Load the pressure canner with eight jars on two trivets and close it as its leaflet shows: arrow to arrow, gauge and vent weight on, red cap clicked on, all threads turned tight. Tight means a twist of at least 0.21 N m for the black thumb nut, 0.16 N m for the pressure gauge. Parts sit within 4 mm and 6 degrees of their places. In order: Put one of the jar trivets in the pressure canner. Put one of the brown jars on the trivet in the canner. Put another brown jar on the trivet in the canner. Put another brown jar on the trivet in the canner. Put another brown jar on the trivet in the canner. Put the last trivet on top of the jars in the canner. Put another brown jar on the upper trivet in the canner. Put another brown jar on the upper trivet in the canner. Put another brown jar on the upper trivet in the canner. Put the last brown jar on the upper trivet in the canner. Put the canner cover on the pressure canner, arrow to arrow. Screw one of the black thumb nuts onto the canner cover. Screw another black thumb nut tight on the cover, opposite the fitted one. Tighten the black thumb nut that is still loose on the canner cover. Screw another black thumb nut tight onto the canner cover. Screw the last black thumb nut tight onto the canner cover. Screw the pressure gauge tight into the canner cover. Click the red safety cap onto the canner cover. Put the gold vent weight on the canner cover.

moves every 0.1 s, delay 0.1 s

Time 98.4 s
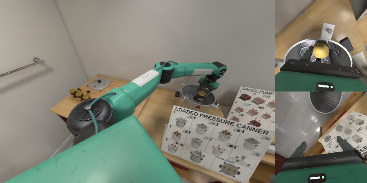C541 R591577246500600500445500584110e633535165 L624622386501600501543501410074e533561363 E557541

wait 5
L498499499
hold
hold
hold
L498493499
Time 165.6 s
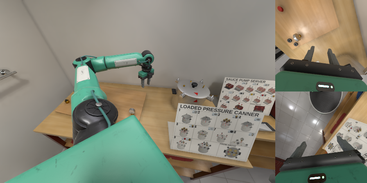C541 R592577246500600500445500584110e634536165 L506609395501600501576499564048e415555370 E557541

L446512500500499500500e461481470
L446513499e465484469
L446513500500499500500
L446512500
L446512499500499501500
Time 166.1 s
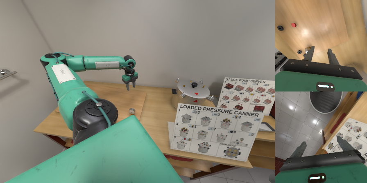C541 R592577246500600500445500584110e634536165 L480616395501600501576499565048e396545352 E557541

L446512499
L446513500500499500500e479487468
L446512500e481492469
L446512500500499500500
L446512500
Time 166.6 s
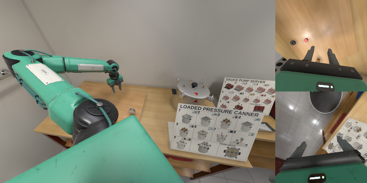C541 R592577246500600500445500584110e634536165 L451624395501600500575499566048e385538335 E557541

L446513500500499500500
L446513500e489497476
L446512499501499501500e490501478
L446512500501499501500e491500479
L445512500e493502483
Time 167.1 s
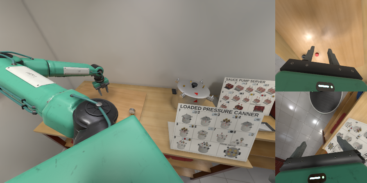C541 R592577247500600500445500584110e635536165 L420632395500600501574499568048e379536322 E557541

L446513500500499500500e493504484
L447512500e494506487
L446513501e494509488
L445513500500499501500e495510491
L446512500e496512494
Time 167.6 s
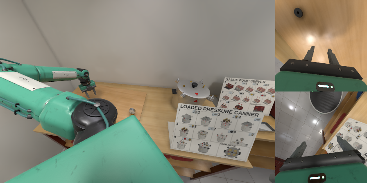C541 R592577247500600500445500584110e635536165 L394638396501600500573499568048e376540315 E557541

L446512500501499500500e496514495
L447512500501499500500e497514497
L451511500e498515500
L458511500500499501500e499515501
L473511499e499514502
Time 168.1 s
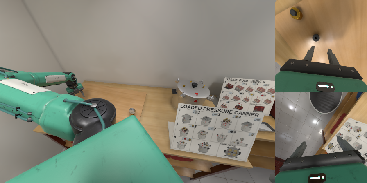C541 R592577247500600500445500584110e635536165 L367645396501600500572499570048e375548314 E557541

L487510500e500510502
L497506500e501503502
L500501499
hold
hold
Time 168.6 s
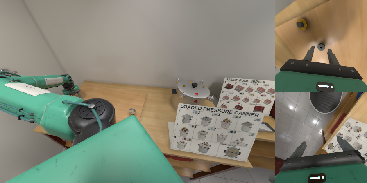C541 R592577247500600500445500584110e635536165 L361649396500600500571500570048e374550315 E557541

hold
hold
L500500499
L500500500
hold
L500499499
